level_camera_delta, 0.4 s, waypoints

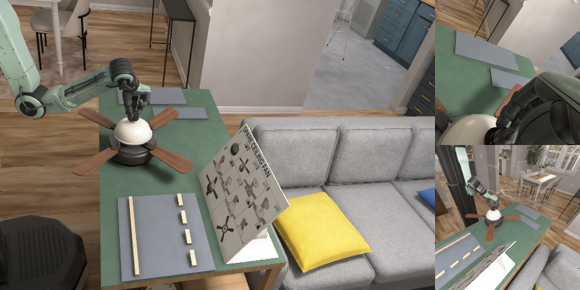R -195 801 1198, 0 100 0, 32 0 95, 20, tips 19 35 149, 31 75 150, 8 74 151, -13 48 79. Base. Camera 1014, 10 60 79, 99 -16 0

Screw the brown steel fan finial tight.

R500500500499543500483t502519494i498492498m500491495r500500496 B500500500
